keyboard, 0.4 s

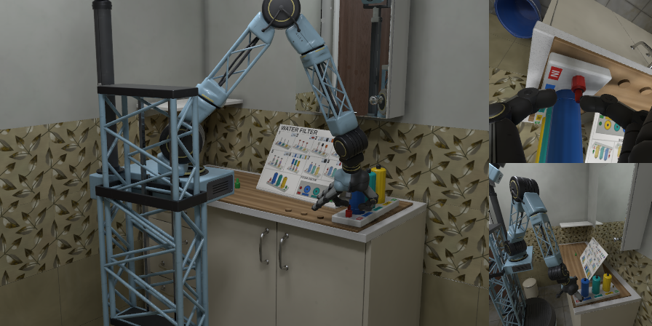R 369 562 1936, 14 89 44, -95 -2 32, 30, tips 0 -31 158, 30 124 157, 0 22 149, -30 119 162. Base. Camera 1493, 0 20 98, 100 0 0

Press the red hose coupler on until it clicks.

> d3 r27 s1 z17 middle 0 2 1
